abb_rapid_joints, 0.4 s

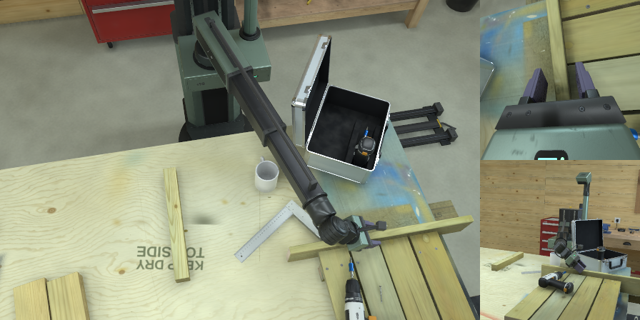R joints -15 235 232 51 -78 99, 887 369 924, 0 79 -61, 100 0 0, 50. Torso joints 566. Base. Camera 1246 -119 2155, -49 10 -87, 18 98 1
MoveAbsJ [-15.0,234.7,231.8,51.3,-78.3,99.4], vmax, fine, tool0;
g_MoveTo 49.9;
Set_torso [566.0];
Set_base [0.0,0.0,0.0];

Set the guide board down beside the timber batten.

MoveAbsJ [-15.1,235.1,232.2,50.5,-78.4,99.8], vmax, fine, tool0;
g_MoveTo 9.9;
Set_base [0.0,0.2,0.0];
